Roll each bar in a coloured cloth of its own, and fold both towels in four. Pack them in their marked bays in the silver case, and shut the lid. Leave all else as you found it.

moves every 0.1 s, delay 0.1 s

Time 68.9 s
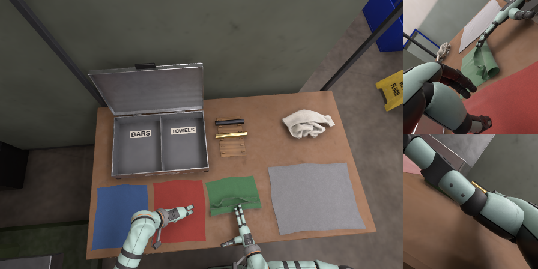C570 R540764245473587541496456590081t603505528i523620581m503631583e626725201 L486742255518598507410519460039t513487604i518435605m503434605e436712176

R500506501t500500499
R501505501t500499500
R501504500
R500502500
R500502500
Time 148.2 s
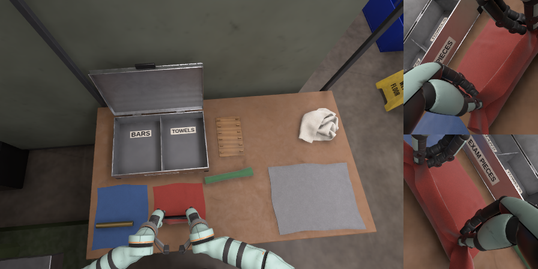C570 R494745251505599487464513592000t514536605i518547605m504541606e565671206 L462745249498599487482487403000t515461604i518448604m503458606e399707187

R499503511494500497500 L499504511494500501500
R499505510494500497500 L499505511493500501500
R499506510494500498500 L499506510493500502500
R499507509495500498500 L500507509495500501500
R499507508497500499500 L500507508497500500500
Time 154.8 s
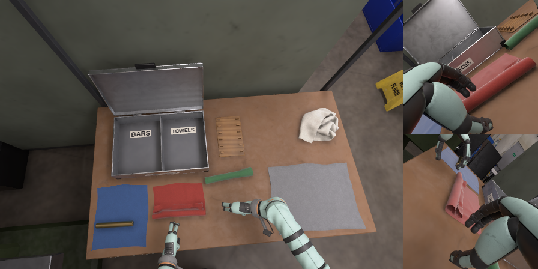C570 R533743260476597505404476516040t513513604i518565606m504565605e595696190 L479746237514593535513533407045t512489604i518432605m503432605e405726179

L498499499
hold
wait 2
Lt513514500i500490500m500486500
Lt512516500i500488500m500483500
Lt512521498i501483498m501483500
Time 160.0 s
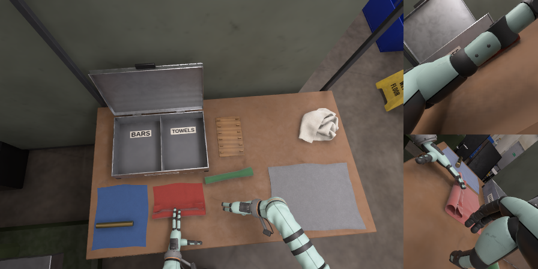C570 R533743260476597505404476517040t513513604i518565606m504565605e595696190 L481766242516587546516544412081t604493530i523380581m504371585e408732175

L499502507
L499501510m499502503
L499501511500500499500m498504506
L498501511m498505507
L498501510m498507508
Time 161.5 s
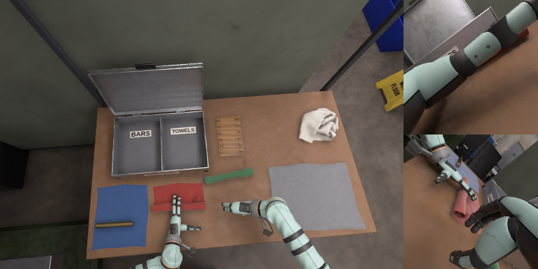C570 R533743260476597505404476517040t513513604i518565606m504565605e594696190 L481768255516586548517545412081t603495529i523379581m504368581e411727181

Lm499507509
Lm498511512
Lm497512513
Lm496513513
hold
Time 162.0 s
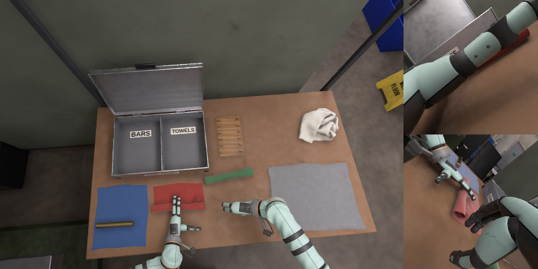C570 R533743259476597505404476517040t513513604i518565606m504565605e594696190 L481767255516586548517545412081t603496528i523379581m504373588e411727181

Lm497506506
L499504500m499501501
Lm501497496
Lm502494493
Lm503494492
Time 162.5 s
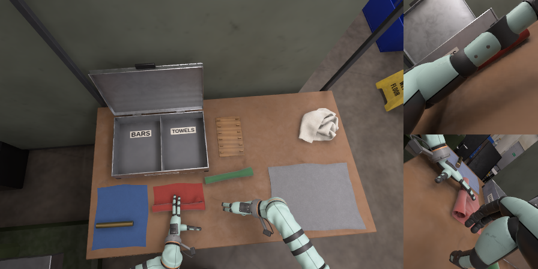C570 R533743259476597505404476517040t513513604i518565606m504565605e594696190 L481768255516586548516545412081t603496528i523379581m503372586e411727181

Lm502496496
Lm501501501
Lm498504506
Lm497510512
Lm495509511
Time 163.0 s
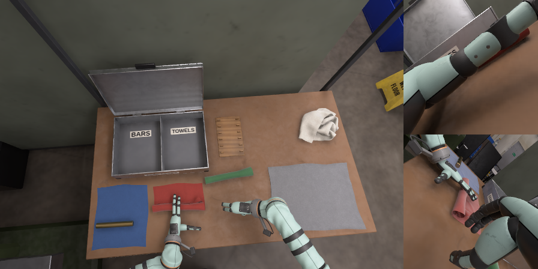C570 R533743259476597505404476516040t513513604i518565606m504565605e594696190 L481768255517586547517545412081t603496528i523379581m505368581e411727181

Lm494511512
Lm495511511
hold
Lm499507506
Lm502502502
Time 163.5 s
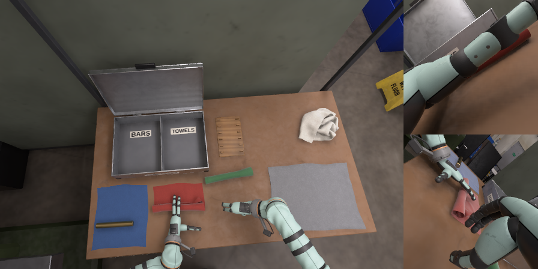C570 R533743259476597505404476517040t513513604i518565606m504565605e594696190 L481767255516586548516546413081t603496528i523379581m501375590e411727181

Lm505498498
Lm506494494
Lm505494493
Lm502495494
Lm498500500
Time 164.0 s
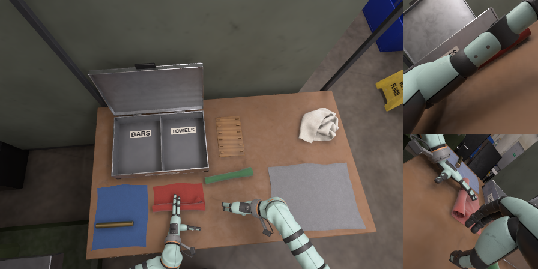C570 R533743259476597505404476516040t513513604i518565606m504565605e594696190 L480768255516586548517545412081t603496528i523379581m507368582e411727181

Lm493506507
Lm490509511
Lm489508509
Lm490504504
Lm494499498
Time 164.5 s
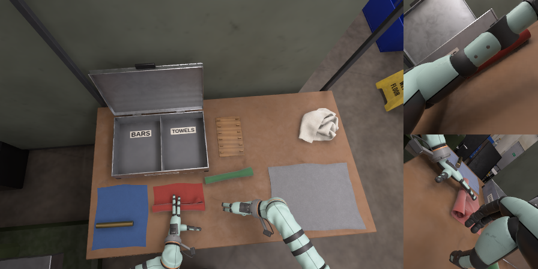C570 R533743259476597505404476517040t513513604i518565606m504565605e594696190 L481767255516586548516546413081t603496528i523379581m500370585e411726181

Lm500495493
Lm507495493
Lm513497494
Lm514500499
Lm512504504
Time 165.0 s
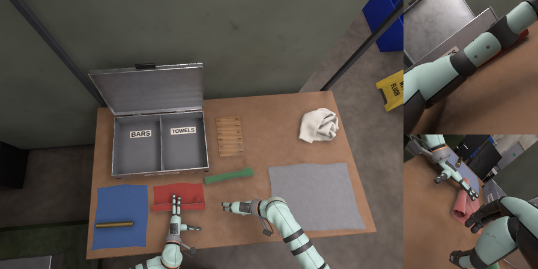C570 R533743260476597505404476516040t513513604i518565606m504565605e594696190 L481768256516586548516545412081t603496528i523379581m507363574e411727181

Lm504506508
Lm494508512
Lm486507510
Lm486505507
Lm486503503
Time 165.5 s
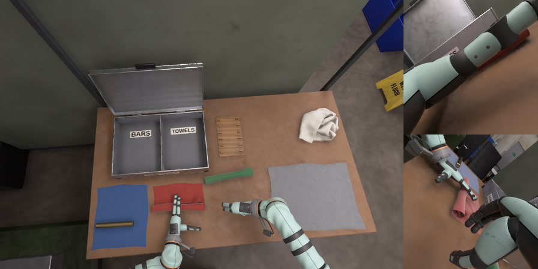C570 R533743259476597505404476517040t513513604i518565606m504565605e594696190 L481767255517586548516545412081t603496528i523380581m507369583e411727181

Lm486500498
Lm489497494
Lm495496493
L498503501m504495493
L498502504m513498497
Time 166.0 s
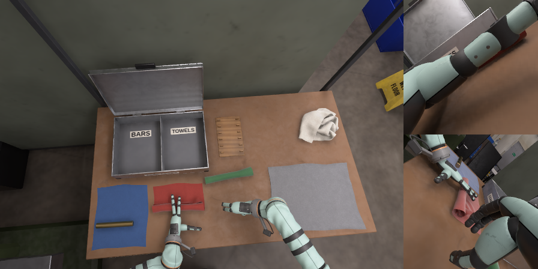C570 R533743259476597505404476517040t513513604i518565606m504565605e594696190 L481768255516586548516545412081t603496528i523380581m495365576e411727181

L498501506m514501501
L498501508m514505507
L499501510m511507509
L499501512m503508510
L498501512m492508510
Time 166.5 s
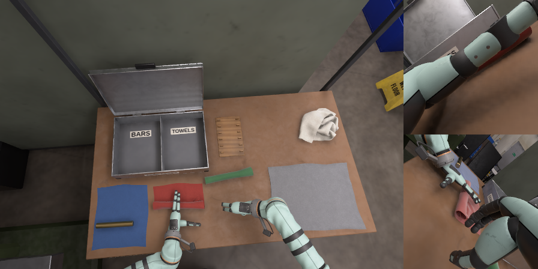C570 R533743259476597505404476516040t513513604i518565606m504565605e594696190 L480768260517586547517545412081t603496528i523380581m514367580e413725182

L498501512m486508510e506493507
L498501512m487510510
L498501511m487506506
L498501511m489503502
L498501511m493495495
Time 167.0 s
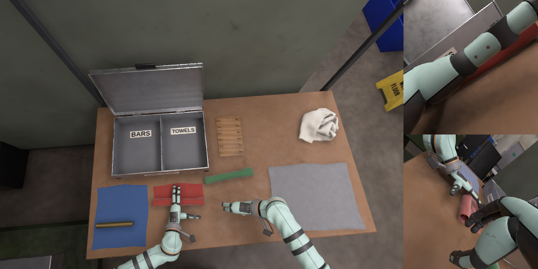C570 R533743259476597505404476517040t513513604i518565606m504565605e595696190 L480768266516587547516545412081t603496528i523380581m500377591e416722185

L497500511m502490489
L498499510m509493492
L498499509m509498498
L498499506m506502502
L499500504
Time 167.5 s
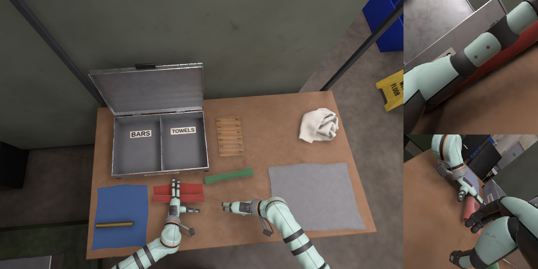C570 R533743260476597505404476516040t513513604i518565606m504565605e595696190 L479768273517587547516544412081t603496528i523380581m502369583e419720187

hold
L499500501m500500501
hold
hold
hold
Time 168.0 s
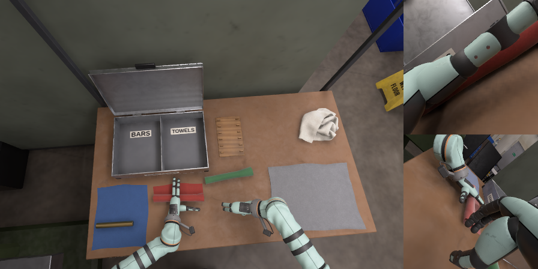C570 R533743259476597505404476517040t513513604i518565606m504565605e595696190 L479768274517587547517544412081t603496528i523380581m504370585e420720187

L499499499m500500499
L499496499
L499492500
L499488498m500497496e497493503
L500489489e493496500
